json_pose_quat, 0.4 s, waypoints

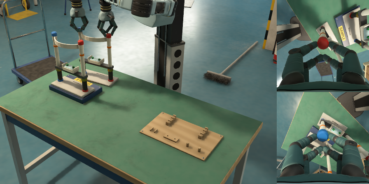R 484 -61 1057, 0 0 -100, -89 46 0, 24, tips 18 -20 130, 19 20 130, -19 6 127, -19 -6 127. L 365 69 1056, 0 0 -100, 100 0 0, 23, tips 19 20 130, 19 -19 130, -19 -5 125, -19 5 125. Base. Camera 1074 1761 1787, -40 -75 -52, -88 47 0
{"right": {"position": [0.484, -0.061, 1.057], "rotation": [0.000, 0.521, -0.853, -0.003], "gripper": 0.024, "thumb": [0.018, -0.020, 0.130], "index": [0.019, 0.020, 0.130], "middle": [-0.019, 0.006, 0.127], "ring": [-0.019, -0.006, 0.127]}, "left": {"position": [0.365, 0.069, 1.056], "rotation": [0.001, 0.709, 0.705, 0.000], "gripper": 0.023, "thumb": [0.019, 0.020, 0.130], "index": [0.019, -0.019, 0.130], "middle": [-0.019, -0.005, 0.125], "ring": [-0.019, 0.005, 0.125]}, "base": [0.000, 0.000, 0.000]}

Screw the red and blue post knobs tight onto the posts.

{"right": {"position": [0.493, -0.072, 1.056], "rotation": [0.000, 0.180, -0.984, -0.003], "gripper": 0.009, "thumb": [0.018, -0.006, 0.125], "index": [0.019, 0.000, 0.122], "middle": [-0.019, -0.003, 0.122], "ring": [-0.019, 0.003, 0.122]}, "left": {"position": [0.353, 0.073, 1.057], "rotation": [0.000, 0.910, 0.414, 0.000], "gripper": 0.008, "thumb": [0.019, -0.005, 0.119], "index": [0.019, 0.018, 0.109], "middle": [-0.019, 0.015, 0.113], "ring": [-0.019, -0.015, 0.113]}}
